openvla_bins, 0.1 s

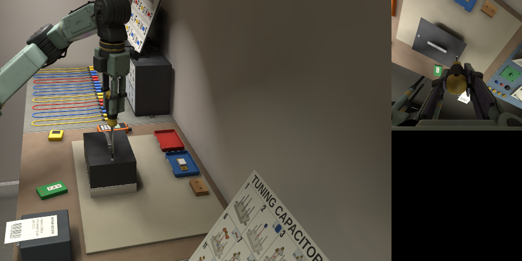R -224 -70 1102, -10 89 44, 72 37 -59, 31. Base. Camera 750, 7 -89 -45

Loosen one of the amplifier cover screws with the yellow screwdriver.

128 128 128 125 165 147 46 128 128 128
